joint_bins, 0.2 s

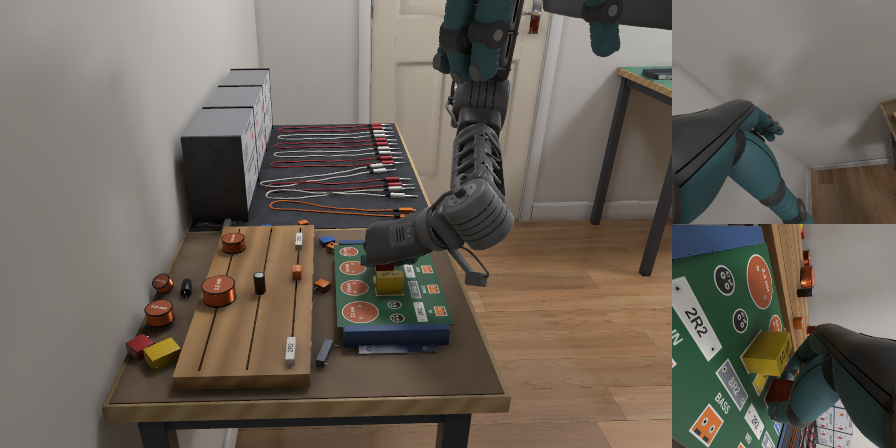R joints -4 11 -52 97 -47 -111 51, 295 -174 44, -29 -66 -69, 92 -39 -1, 16, tips 15 25 124, 15 67 125, 7 45 63, -10 43 55. L joints 49 60 -30 135 58 -100 53, 449 242 459, 0 0 -100, -100 0 0, 96, tips 15 12 123, 21 -106 124, 4 -106 125, -13 -107 122. Torso joints 483. Base. Camera 702 497 514, -38 -81 -45, -90 43 -1

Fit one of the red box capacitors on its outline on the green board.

128 128 128 128 128 128 128 54 128 124 128 128 133 128 128 128 128 128 128 128 128 128 128 128 128 128 128 255 128 128 128 128 128 128 128 128 128 128 128 128 128 128 128 128
